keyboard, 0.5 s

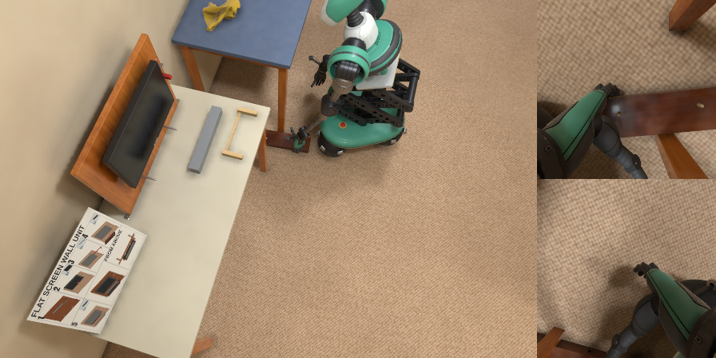R 267 2131 1496, -40 67 -62, 23 73 64, 96, tips 15 -36 107, 21 130 107, 4 130 108, -12 131 104, -31 125 83. L 120 2218 1139, -32 65 68, -12 -75 65, 96, tips 15 36 106, 22 -129 107, 4 -131 108, -14 -131 104, -31 -125 83. Base. Camera 2302, -2 93 36, 100 2 0

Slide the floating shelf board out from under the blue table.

L> ring 1 1 1 B -7 -53 2.9
